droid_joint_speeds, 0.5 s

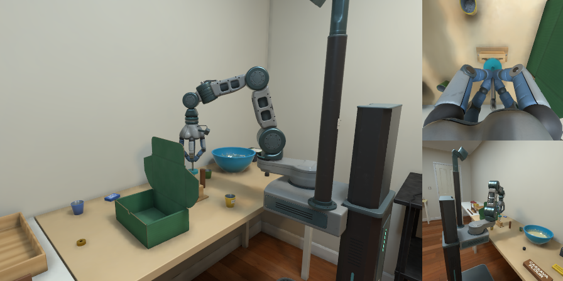R joints -10 -30 7 108 -1 65 -4, 488 248 201, 0 0 -100, 71 70 0, 5, tips 0 -12 155, 12 0 154, 0 11 154, -11 0 155. Torso joints 578. Base. Camera -332 977 504, 68 -71 -20, -72 -69 0

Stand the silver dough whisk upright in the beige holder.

[0.02, 0.00, -0.02, 0.03, 0.00, 0.00, -0.02, 1.00, 0.000, -0.001, 0.002, 0.005, 0.000, 0.004, 0.000, 0.006, 0.004, -0.003, 0.000, 0.002, 0.000, 0.000, 0.000, 0.000]
